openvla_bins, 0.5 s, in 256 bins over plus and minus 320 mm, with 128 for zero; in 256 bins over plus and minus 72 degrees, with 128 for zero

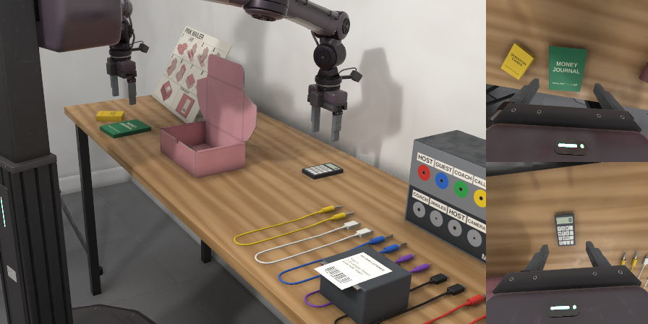R 220 -81 1636, -1 93 37, 51 33 -80, 74. L -382 -210 1958, 0 92 38, 60 31 -74, 110. Base. Camera 1446, 1 -93 -37

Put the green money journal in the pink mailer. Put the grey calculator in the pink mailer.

128 155 138 128 128 128 172 128 152 138 127 127 129 254 128 128 128
